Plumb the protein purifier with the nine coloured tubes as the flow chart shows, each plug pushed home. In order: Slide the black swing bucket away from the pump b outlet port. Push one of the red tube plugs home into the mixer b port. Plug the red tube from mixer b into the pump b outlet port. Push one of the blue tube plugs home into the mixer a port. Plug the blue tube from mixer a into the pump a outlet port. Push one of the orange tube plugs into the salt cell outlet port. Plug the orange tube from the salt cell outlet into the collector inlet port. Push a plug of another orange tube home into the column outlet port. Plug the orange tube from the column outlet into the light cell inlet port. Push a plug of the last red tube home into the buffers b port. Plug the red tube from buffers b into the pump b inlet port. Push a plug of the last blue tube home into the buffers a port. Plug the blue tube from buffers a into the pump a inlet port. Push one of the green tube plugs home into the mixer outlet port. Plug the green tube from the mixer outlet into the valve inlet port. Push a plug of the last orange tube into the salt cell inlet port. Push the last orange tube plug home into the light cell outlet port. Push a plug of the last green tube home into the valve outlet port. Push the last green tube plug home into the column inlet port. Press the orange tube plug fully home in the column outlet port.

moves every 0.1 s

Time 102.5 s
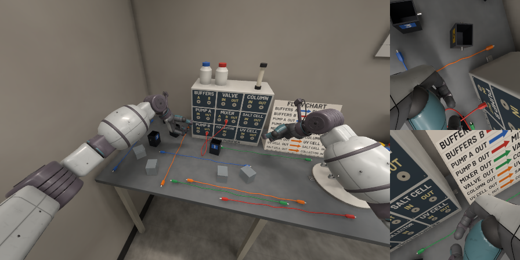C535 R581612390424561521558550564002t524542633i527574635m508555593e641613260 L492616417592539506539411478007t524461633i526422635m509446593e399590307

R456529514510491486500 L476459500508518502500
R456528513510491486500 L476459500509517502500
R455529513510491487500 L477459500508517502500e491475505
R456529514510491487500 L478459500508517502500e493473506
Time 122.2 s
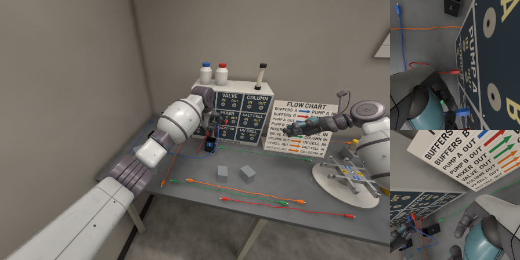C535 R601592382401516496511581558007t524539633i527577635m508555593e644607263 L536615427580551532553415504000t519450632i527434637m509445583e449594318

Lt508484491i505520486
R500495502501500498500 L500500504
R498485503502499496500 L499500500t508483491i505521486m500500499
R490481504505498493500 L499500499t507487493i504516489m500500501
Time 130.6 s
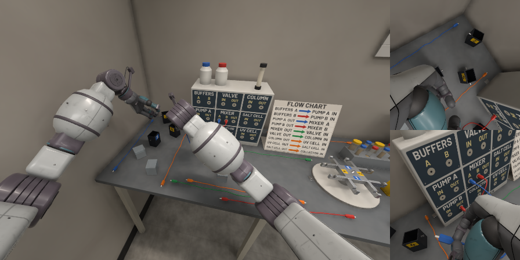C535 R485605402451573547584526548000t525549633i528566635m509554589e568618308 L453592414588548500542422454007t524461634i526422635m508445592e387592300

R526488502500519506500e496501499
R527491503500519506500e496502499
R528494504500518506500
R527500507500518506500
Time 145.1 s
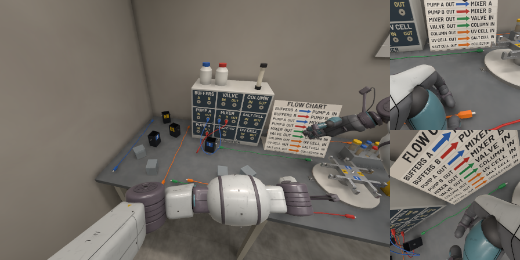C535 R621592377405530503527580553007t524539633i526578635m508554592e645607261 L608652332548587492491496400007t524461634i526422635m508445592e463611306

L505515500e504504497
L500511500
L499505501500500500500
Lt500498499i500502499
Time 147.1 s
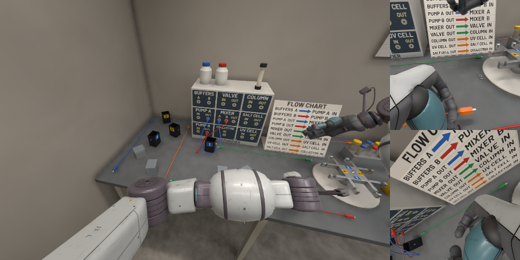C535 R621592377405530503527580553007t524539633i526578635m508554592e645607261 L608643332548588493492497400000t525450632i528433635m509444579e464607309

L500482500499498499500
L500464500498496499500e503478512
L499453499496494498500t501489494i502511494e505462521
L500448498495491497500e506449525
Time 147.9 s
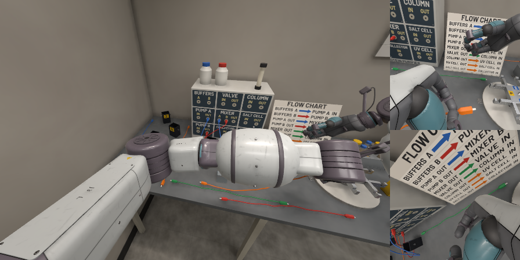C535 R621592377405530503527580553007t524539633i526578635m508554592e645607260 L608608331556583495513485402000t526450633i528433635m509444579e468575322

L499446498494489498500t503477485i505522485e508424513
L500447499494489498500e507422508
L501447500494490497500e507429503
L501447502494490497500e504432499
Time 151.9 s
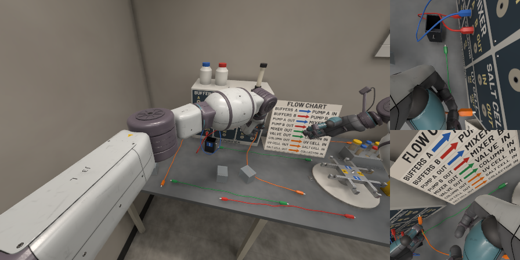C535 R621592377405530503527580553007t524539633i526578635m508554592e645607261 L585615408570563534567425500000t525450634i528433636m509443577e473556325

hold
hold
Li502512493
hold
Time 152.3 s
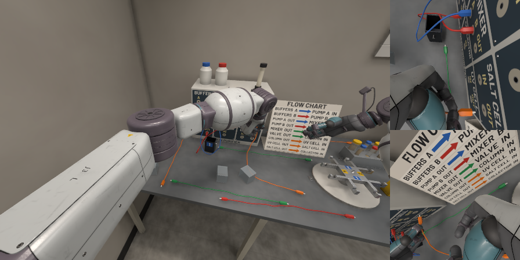C535 R621592377405530503527580553007t524539633i526578635m508554592e645607261 L585615408570563534567425500000t525450634i527433636m509444578e473556325

hold
hold
hold
hold
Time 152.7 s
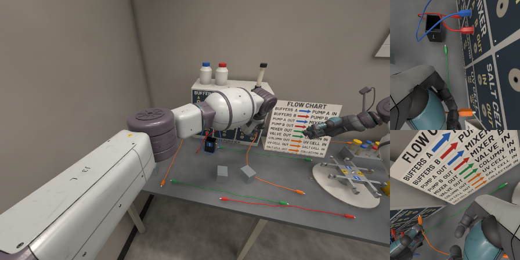C535 R621592377405530503527580553007t524539633i526578635m508554592e645607261 L585615408570563534567425500000t525450634i527433636m509444578e473556325

hold
hold
hold
hold
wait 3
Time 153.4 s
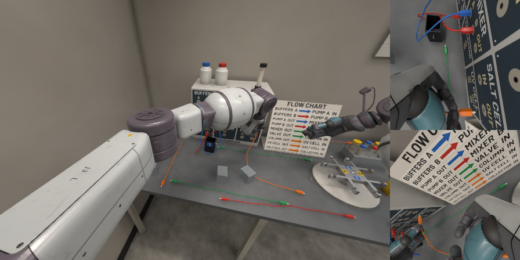C535 R621592377405530503527580553007t524539633i526578635m508554592e645607261 L585615408570563534567425500000t525450634i528433636m509444578e473556325

hold
hold
hold
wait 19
L498494504
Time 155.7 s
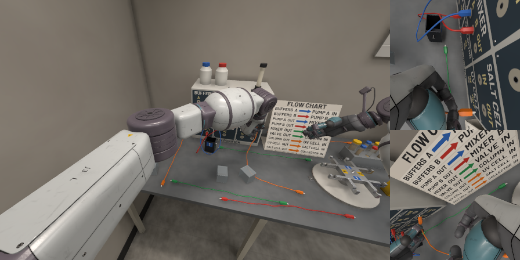C535 R621592377405530503527580553007t524539633i526578635m508554592e645607261 L585615408570563534567425500000t525450634i528433636m509444578e473556325

L496489507
L497491507
L500498505
L501500504
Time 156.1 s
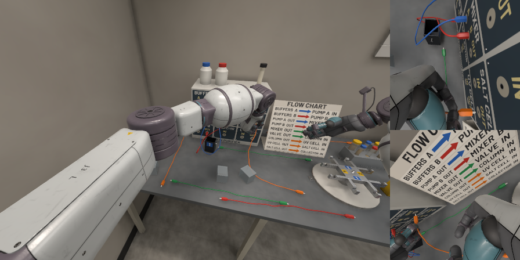C535 R621592377405530503527580553007t524539633i526578635m508554592e645607261 L584612411570563534567425500000t525450634i528433636m509444578e474555325

L502500503
L502500504
L501501504
hold
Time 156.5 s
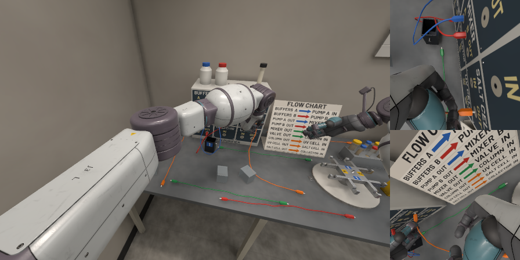C535 R621592377405530503527580553007t524539633i526578635m508554592e645607261 L584613412570563534567425500000t525450634i528433636m509444578e475555325

Lt502487492i503513492
L502501501i503513493
L504503500
L505504500t502484491i503515491e505498499
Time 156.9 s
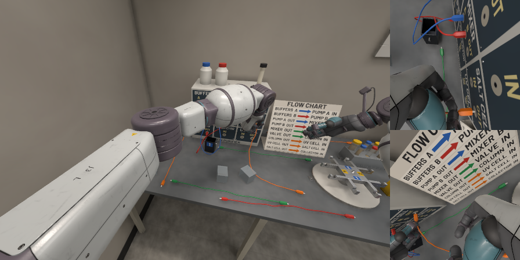C535 R621592377405530503527580553007t524539633i526578635m508554592e645607261 L585613412570563534567425500000t525450634i527433636m509444578e476555325

L504504501t503482489i504517489
L502502502t503480487i504519487
Lt503478485i504521485
Lt504476483i505523483
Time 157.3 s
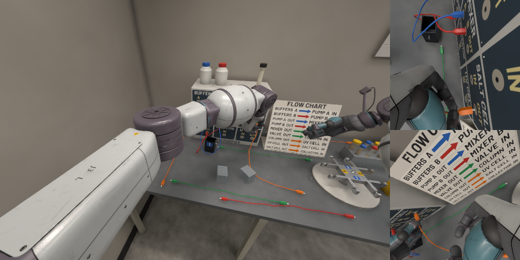C535 R621592377405530503527580553007t524539633i526578635m508554592e645607261 L586614412570563534567425500000t525449634i528433636m509444578e477555324

hold
hold
L501501505
L501501508i505523484
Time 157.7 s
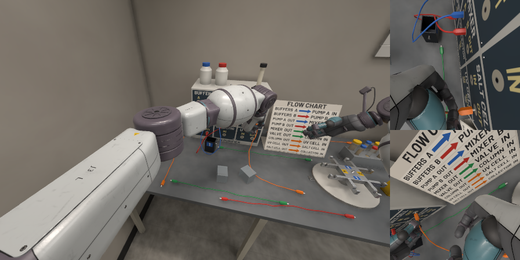C535 R621592377405530503527580553007t524539633i526578635m508554592e645607261 L586614413570563534567425500000t525449634i528433635m509444578e478555324

L501500510
L501500512
L501501514
L502503514
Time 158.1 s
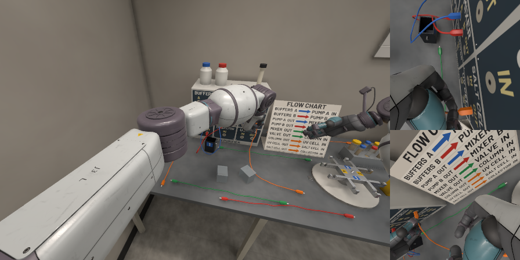C535 R621591377405530503527580553007t524539633i526578635m508554592e645607261 L586614415570563534567426500000t525449634i528433635m509444578e480555324

L501502513t504476484
hold
hold
hold
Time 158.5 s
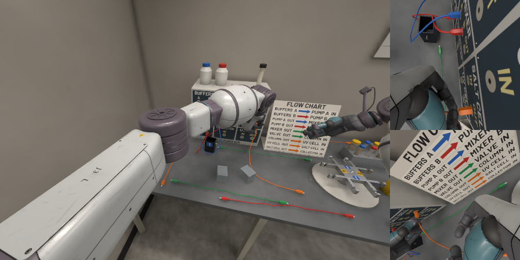C535 R621591377405530503527580553007t524539633i526578635m508554592e645607262 L586614415570563534567425500000t525449633i527433635m509444578e481555324

R501493503501498499500 L500501506
R500485502502495498500e509483503 L499500500t504477484m500501501
R499489500503490496500e514477501 L499500499t502484489i503516489m500501504
R498500496505485494500e515476498 L499500499t501499496i501501496m500501507
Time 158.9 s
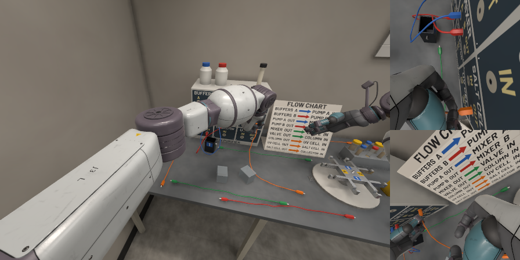C535 R620587376406534497526578557007t524539633i526578635m508554592e648601261 L586614414570562534567425500000t525449634i528433636m509444579e478555324

R497505494506483494500e510483501 Lt500510499i499491499m500502510
R498505496507483494500 Lt499512500i498489500m500502510
R497508497507483494500e501492508 Lt499512501i497489501m500500507
R497506497507483494500e506484505 L498499500t499505501i499495501m500499504
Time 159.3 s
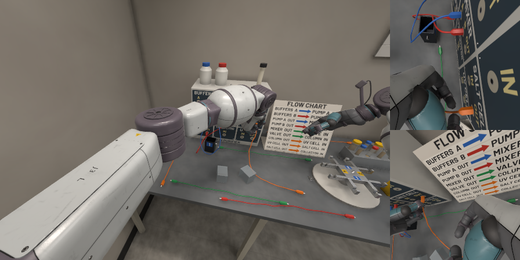C535 R619590374413543477516570570007t524539633i526578635m508554592e651595263 L586614414570563534567426500005t524460633i526423635m509447591e478555324

R497507496506483495500e505485505 L496496501i500499500
R497507496506483495500e501491508 L492492500i500501500
R497507497506482495500e502488508 L487488493
R496507497506482495500e503487507 L481486484
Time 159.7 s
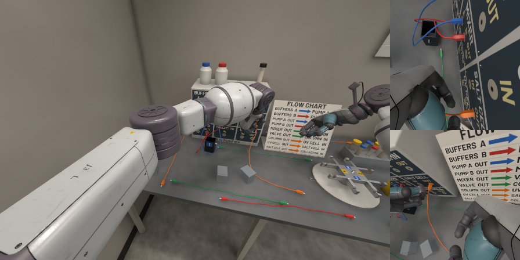C535 R618594371425552460502562578007t524539633i526578635m508554592e652590266 L582611413570563534567426500007t524461633i526422635m509446593e473554325

R496506496506483495500e500492508 L473481479501505500500
R495508495506483496500e500492507 L465479478502510500500e442490508
R496507496506482496500e502488506 L457479485502514500500e439490505
R496507496506482496500e499491508 L453481493503517501500e441493502
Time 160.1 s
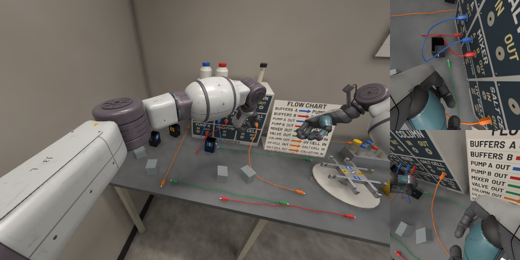C535 R618597369439560449486556582007t524539633i526578635m508554592e653585269 L571604405573562530567426492007t524461633i526422635m509446593e451550328

R496508496505482497500e498495508 L451483500503518501500e444496498
R496508496505482497500e500491507 L451484504503519501500e447496496
R496508496505482497500e500491507 L451485505503519501500e451497494
R496507495505482497500e500491506 L451484506503518500500e454497492
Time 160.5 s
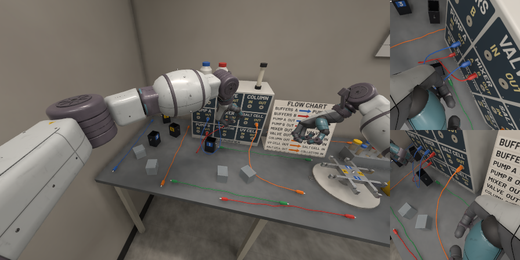C535 R617601367459568439465550579007t524539633i526578635m508554592e652582272 L548596404577562511562428469007t524461633i526422635m509446593e428548327

R496508494505481498500e500491505 L452484506503518500500e457497491
R496508494505481498500e499494506 L452484506504518501500e460498490
R496509495504482498500e498497506 L452484506504518501500e463498489
R496508495504482499500e499493505 L452485506504518501500e466498489
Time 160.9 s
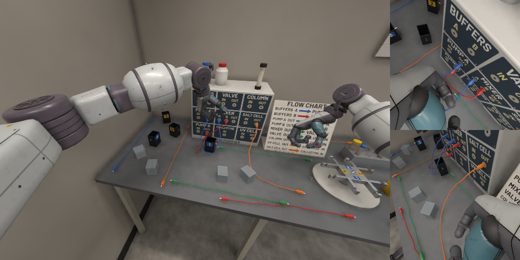C535 R616605364479573435446546570007t524539633i526578635m508554592e652579274 L528589406577563494552431450007t524461633i526422635m509446593e411547323

R496508495504481499500e499493505 L452484506504518500500e469498489
R495508494504481499500e498497505 L453484505504518500500e472498489
R495510493503481500500e499495504 L453485505503518501500e476498490
R496508494503481500500e500493504 L453483506504518501500e479497491
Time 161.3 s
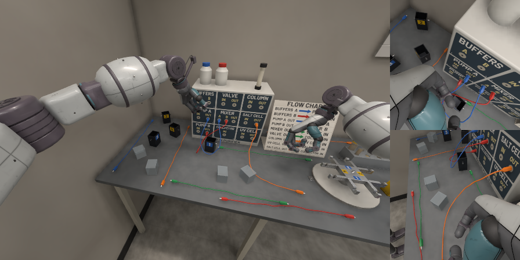C535 R615609362498577436428543554007t524539633i526578635m508554592e652577276 L507583408573564477537435434007t524461633i526422635m509446593e399546318

R497508494503481500500e498497504 L453484506504518501500e481497491
R496510494503481500500e499497504 L453485505504517501500e484497492
R496509494503481501500e500493503 L453484505504517501500e486495493
R496509493502481501500e500495503 L455485505504517501500e491495495
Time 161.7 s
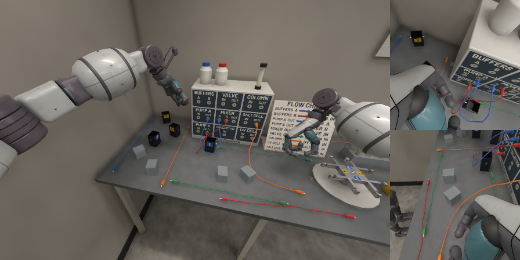C535 R614613359516580442415541534007t524539633i526578635m508554592e652575278 L487576409564567463520439423007t524461633i526422635m509446593e392544314

R496509493502482501500e501493503 L460486505503516501500e495495496
R496511492501482502500e500494502 L468490504502513501500e497496499
R498509493501481502500e499498502 L482494502501508500500e499497499
R497509492501481502500e499497503
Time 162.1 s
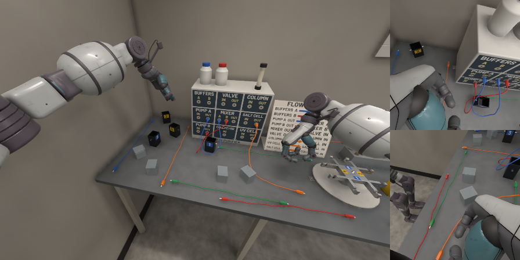C535 R613618356529582451408539510007t524539633i526578635m508554592e652573279 L473571410557569455505442419007t524461633i526422635m509446593e390543313

R497510493501481503500e500494503
R497509493500481503500e500496502
R497510492500481503500e499498503 L500500500
R497510492499482504500e500495502
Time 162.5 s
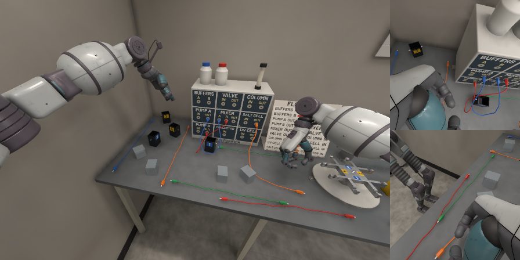C535 R612622353538584461408535484007t524539633i526578635m508554592e651571280 L473571410556569454505442419007t524461633i526422635m509446593e390543313

R498509492499482504500e500495502
R498510492499481504500e500495503
R497510493498481505500e500493502
R498510493498482505500e499495503
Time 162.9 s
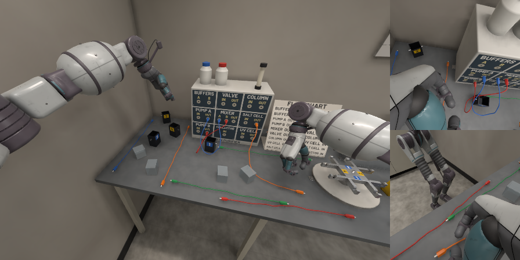C535 R611626350542586471414528458007t524539633i526578635m508554592e651568281 L473571410556569454505442419007t524461633i526422635m509446593e390543313

R498510493498482506500e499494504
R498512492497482506500e499496503
R498511493497483506500e498497504
R499512494497483506500e498495505
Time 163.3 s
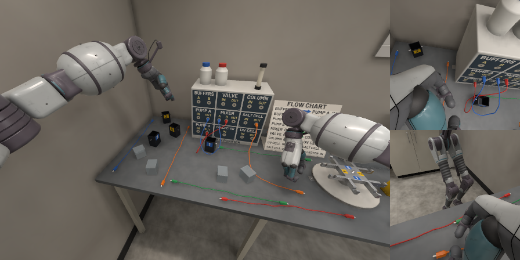C535 R610631348541589479426519436007t524539633i526578635m508554592e651567282 L473571410556569454505442419007t524461633i526422635m509446593e390543313

R500512495496483507500e498493506
R500512496496483508500e497492507
R499512497495483508500e496494507
R500513497495484507500e495493509
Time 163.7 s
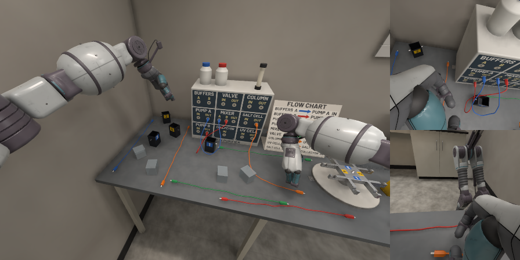C535 R610637346536592484444508418007t524539633i526578635m508554592e650564284 L473571410556569454505442419007t524461633i526422635m509446593e390543313

R500518498497488505500e495499508
R500521500498493503500e496503504
R500522499
R501518500
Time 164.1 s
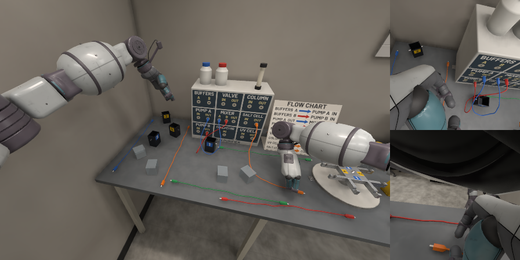C535 R610645345533593484454501411007t524539633i526578635m508554592e648565287 L473571410556569454505442419007t524461633i526422635m509446593e390543313

R500510500
hold
hold
R500500500
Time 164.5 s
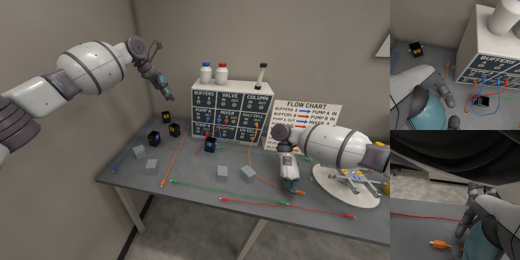C535 R610648345533593484454502411007t524539633i526578635m508554592e647566287 L473571410556569454505442419007t524461633i526422635m509446593e390543313

R501501500500500501500
R505506497500499501500
R509511494500498500500
R508514495500498500500
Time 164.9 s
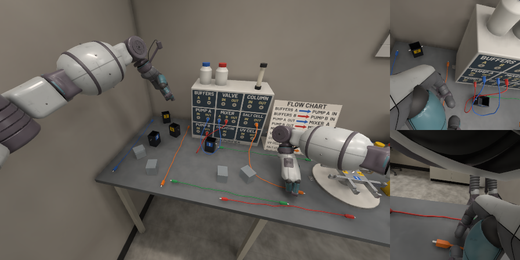C535 R611649345532593485454501411007t524539633i526578635m508554592e648566286 L473571410556569454505442419007t524461633i526422635m509446593e390543313

R503513498
R500510500
R500506500
R500503500
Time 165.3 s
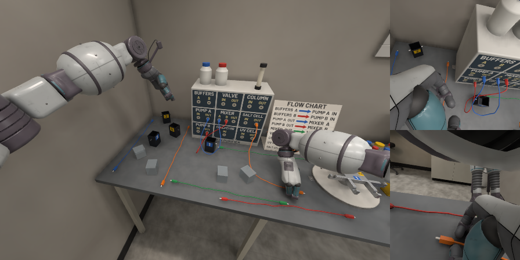C535 R612654344533593485456501410007t525539633i526578635m508554592e648568286 L473571410556569454505442419007t524461633i526422635m509446593e390543313

hold
Rt500504499i501496499m500500499
Rt501512495i502488495m500500496
Rt502520490i504481490
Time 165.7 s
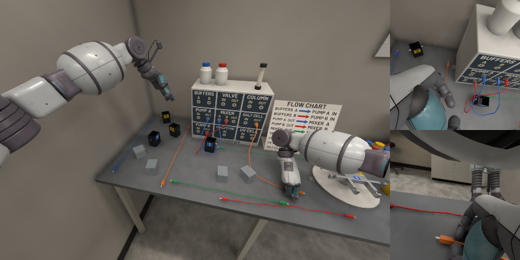C535 R612655344532593485456501410000t525546630i528570632m508555590e648568286 L473571410556569454505442419007t524461633i526422635m509446593e390543313

Rt502521489i504480489m500500496
Rt502516493i502486493m500500496
Rt501512496i501489496m500500496
R500499500t501509497i501491497m500500496
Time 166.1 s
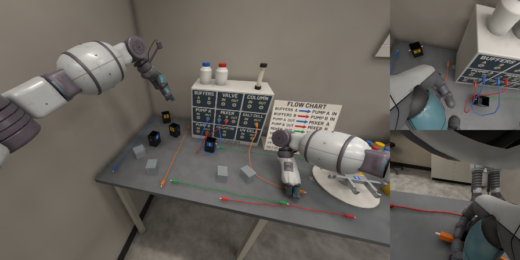C535 R612655344532593485456501410000t526550631i530568633m508555585e648568286 L473571410556569454505442419007t524461633i526422635m509446593e390543313

R500496500t500507498i500493498m500500496
R500492500i499492497m500500496
R500485500t500508496m500500496
R500481500t501509496i501491496
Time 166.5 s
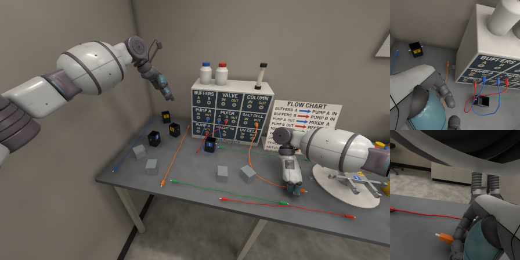C535 R612650344532593485456501410000t525549632i528567634m509555580e648567285 L473571410556569454505442419007t524461633i526422635m509446593e390543313

R500476500m500501498
R500475500t501510495e504488498
R500483500i502491495
hold
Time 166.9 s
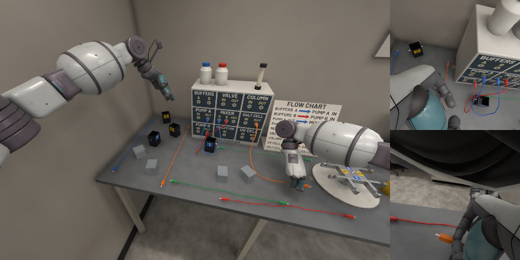C535 R612642344532594486456502410000t525549632i528567634m509556579e650563284 L473571410556569454505442419007t524461633i526422635m509446593e390543314

hold
hold
Ri501490495
hold
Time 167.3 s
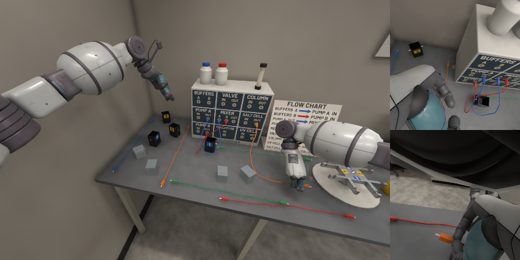C535 R612642344533593485456501410000t525549632i528567634m509556579e650563284 L473571410556569454505442419007t524461633i526422635m509446593e390543313

hold
Rt501511495
R499495501501499500500
R498478503503497500500
R496461508505495501500e505478498
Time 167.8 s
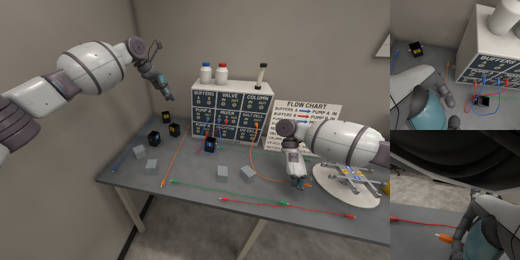C535 R612638344533594488458503410000t525549633i528567635m509556579e651562284 L473571410556569454505442419007t524461633i526422635m509446593e390543313

R492454515509491503500i502489494e504472501
R488454521511487504500e502475502
R487456525512486503500
R487456528513486503500e499482503
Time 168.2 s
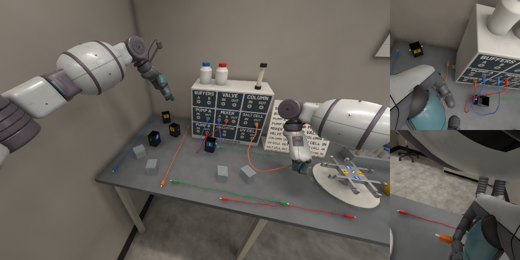C535 R608621352529595504470514405000t525549633i528567635m509556579e652551285 L473571410556569454505442419007t524461633i526422635m509446593e390542314

R487457528513486503500e497476506
R486457527513486503500t501511494e498476504
R484459528513486504500e496482506
R481463530513486504500e494487508
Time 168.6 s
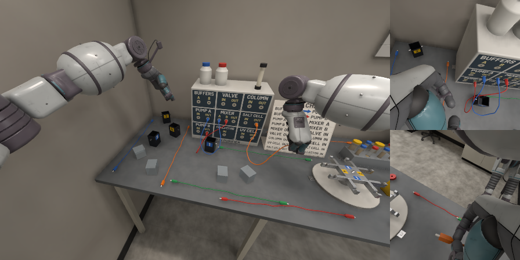C535 R602603364521594528489531406000t525549633i528567635m509556579e651542287 L473571410556569454505442419007t524461633i526422635m509446593e390543313

R478469533513486503500e491490512
R473478534513486503500t501512494e490494513
R468494534513486503500t502513493i503488493e489499514
R465508532514486504500t502515491i503485491e491503511
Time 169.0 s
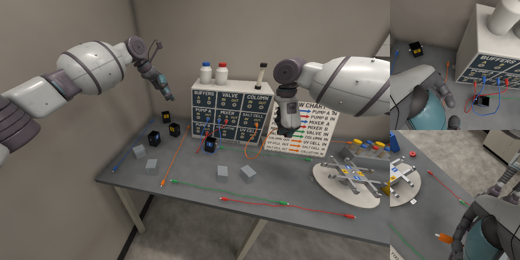C535 R591591379508587548506548412000t525549633i528567635m509556579e646539292 L473571410556569454505442419007t524461633i526422635m509446593e390542313

R464524527513486504500t502518489i502483489
R466533524513486504500t499516490i497486491
R468537523514486503500t501514492i500487492m500500501
R469538523514486504500t502511494i502489494m500499503
